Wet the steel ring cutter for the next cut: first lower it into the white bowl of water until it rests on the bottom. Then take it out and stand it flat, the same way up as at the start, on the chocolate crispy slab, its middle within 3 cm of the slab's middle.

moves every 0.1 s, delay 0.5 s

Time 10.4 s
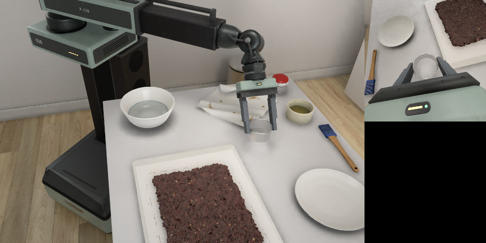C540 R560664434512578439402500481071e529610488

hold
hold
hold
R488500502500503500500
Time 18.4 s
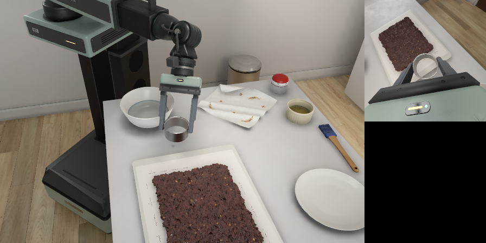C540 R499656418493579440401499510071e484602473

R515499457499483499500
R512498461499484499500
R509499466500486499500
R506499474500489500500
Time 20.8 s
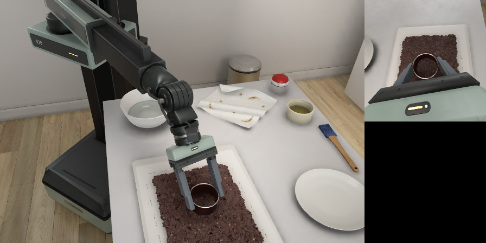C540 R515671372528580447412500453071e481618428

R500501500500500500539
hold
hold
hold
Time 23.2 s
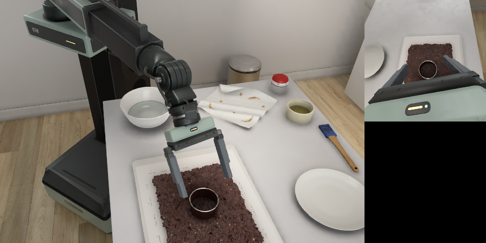C540 R515652372529578445412500453110e481598430

hold
hold
R500500500
hold
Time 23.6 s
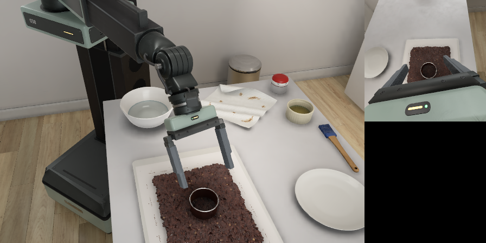C540 R515646372528579446412500453110e481593429

hold
hold
hold
hold
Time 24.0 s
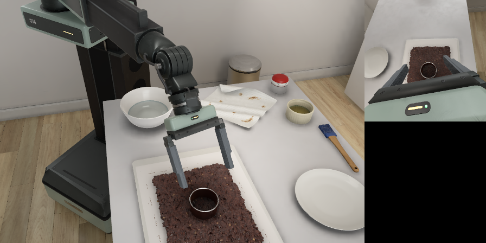C540 R515646372528579446412500453110e481593429

hold
hold
hold
hold
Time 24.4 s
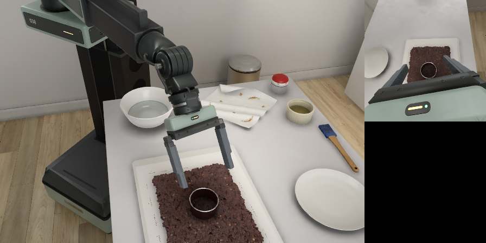C540 R515646372528579446412500453110e481593429

hold
hold
hold
hold
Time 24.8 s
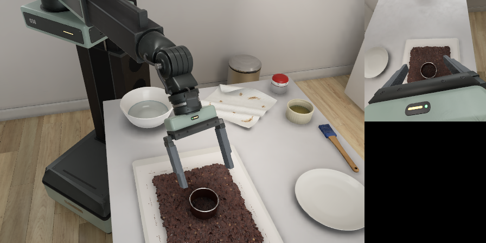C540 R515646372528579446412500453110e481593429

hold
hold
hold
hold
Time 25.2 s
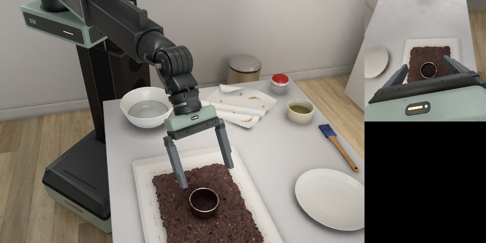C540 R515646372528579446412500453110e481593429

hold
hold
hold
hold
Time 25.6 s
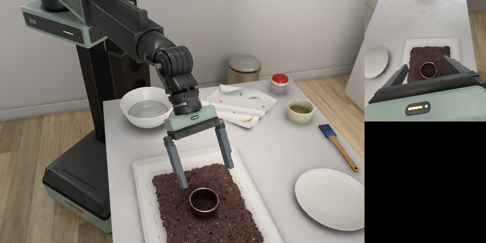C540 R515646372528579446412500453110e481593429

done
